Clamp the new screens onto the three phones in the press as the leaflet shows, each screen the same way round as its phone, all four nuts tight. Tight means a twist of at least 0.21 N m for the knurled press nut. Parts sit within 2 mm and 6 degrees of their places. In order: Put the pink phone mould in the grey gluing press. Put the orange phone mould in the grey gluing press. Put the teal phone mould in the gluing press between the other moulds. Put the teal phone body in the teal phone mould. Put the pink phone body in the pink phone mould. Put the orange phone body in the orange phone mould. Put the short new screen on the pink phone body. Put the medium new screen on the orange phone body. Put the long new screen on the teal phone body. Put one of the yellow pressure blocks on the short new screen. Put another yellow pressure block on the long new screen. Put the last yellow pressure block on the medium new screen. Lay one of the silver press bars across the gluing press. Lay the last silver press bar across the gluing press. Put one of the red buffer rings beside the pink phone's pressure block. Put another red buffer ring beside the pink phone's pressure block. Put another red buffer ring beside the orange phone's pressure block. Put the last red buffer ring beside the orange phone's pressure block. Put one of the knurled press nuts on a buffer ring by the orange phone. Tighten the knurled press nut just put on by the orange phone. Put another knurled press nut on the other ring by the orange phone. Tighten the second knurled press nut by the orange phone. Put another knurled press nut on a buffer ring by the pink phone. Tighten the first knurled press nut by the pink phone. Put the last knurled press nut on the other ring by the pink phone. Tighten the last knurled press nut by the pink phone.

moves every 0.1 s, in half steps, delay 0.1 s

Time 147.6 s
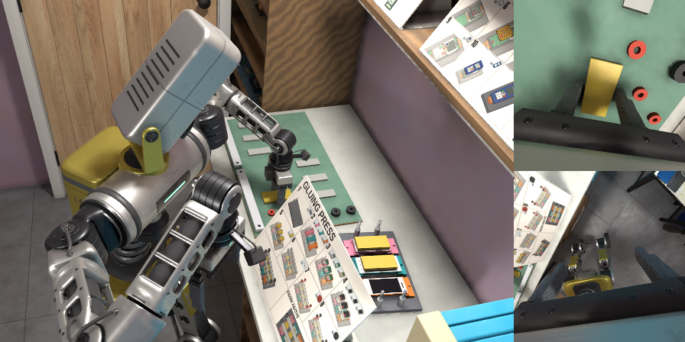C541 R493702401500600500452501412110e456681349 L532801560500600500525500403054e474713586

L499500502500500500481
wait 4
L500500500500500500490
hold
hold
L500480500e489500499
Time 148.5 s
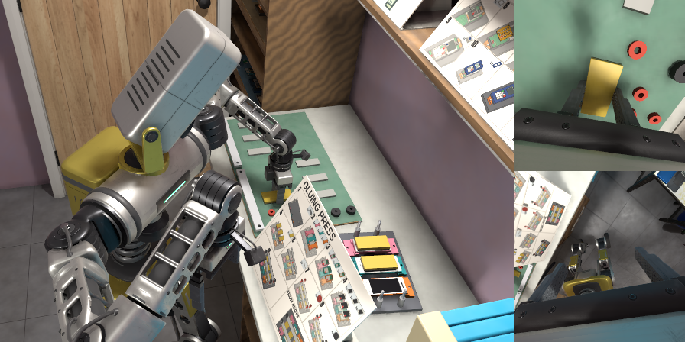C541 R493702401500600500452501412110e456681349 L532801560500600500525500403043e474713586

L501456498e478494500
L504432496e482486500
L518418491500502500500e492484503
L547420477500504500500e538494504
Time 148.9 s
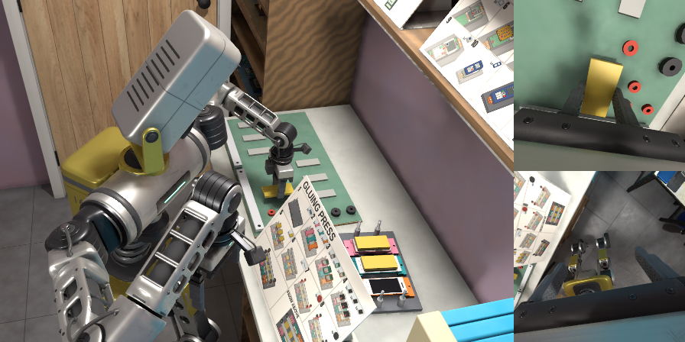C541 R493702401500600500452500412110e456681349 L533793559500600500525500403043e471712586

L580432461e584496506
L604454449500504500500e621496500
L614474443500504500500e634484491
L613488440500504500500e640476476
